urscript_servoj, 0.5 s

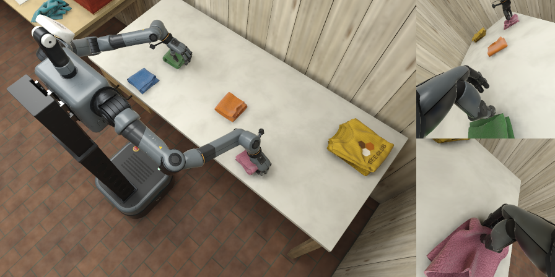R joints -6 67 -6 75 44 -70 87, 400 -709 822, 2 21 -98, -4 -98 -21, 5, tips 18 41 120, 25 63 125, 6 62 125, -14 58 122. L joints 38 27 -40 91 64 -61 -26, 593 -12 884, 3 -11 -99, -32 94 -12, 44, tips 17 -17 123, 26 -77 125, 6 -77 125, -15 -77 121. Torso joints 685. Base. Camera -128 -928 2230, 30 32 -90, 66 -75 -4
servoj([-0.0973, 1.1752, -0.1063, 1.3149, 0.7731, -1.2193, 1.5267]) # right
rq_move(242) # right
set_thumb([0.018, 0.041, 0.120]) # right
set_index([0.025, 0.063, 0.125]) # right
set_middle([0.006, 0.062, 0.125]) # right
set_ring([-0.014, 0.058, 0.122]) # right
servoj([0.6706, 0.4715, -0.7047, 1.5814, 1.1201, -1.0611, -0.4565]) # left
rq_move(139) # left
set_thumb([0.017, -0.017, 0.123]) # left
set_index([0.026, -0.077, 0.125]) # left
set_middle([0.006, -0.077, 0.125]) # left
set_ring([-0.015, -0.077, 0.121]) # left
set_torso([0.685])
set_base([0.000, 0.000, 0.0000])

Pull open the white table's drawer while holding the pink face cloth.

servoj([-0.1717, 1.2212, -0.0325, 1.4475, 0.7798, -1.2995, 1.5741]) # right
rq_move(255) # right
set_thumb([0.021, 0.067, 0.107]) # right
set_index([0.023, 0.040, 0.116]) # right
set_middle([0.006, 0.050, 0.119]) # right
set_ring([-0.014, 0.056, 0.121]) # right
servoj([0.6701, 0.4722, -0.7043, 1.5828, 1.1202, -1.0613, -0.4563]) # left
rq_move(138) # left
set_thumb([0.016, -0.017, 0.123]) # left
set_index([0.026, -0.077, 0.124]) # left
set_middle([0.006, -0.078, 0.125]) # left
set_ring([-0.015, -0.076, 0.121]) # left
set_base([0.000, 0.000, -0.0003])
